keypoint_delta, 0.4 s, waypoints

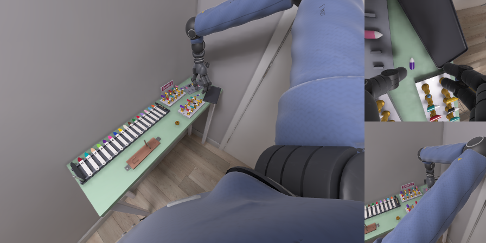R 127 511 716, 14 97 -20, 55 -25 -80, 64, tips 0 -45 173, 15 42 172, -15 41 172. Base. Camera 572, 0 77 64, 100 0 0

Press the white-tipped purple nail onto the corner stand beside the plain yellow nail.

R506526490488488529448528567t500513485i500483488m500483488 B500500500
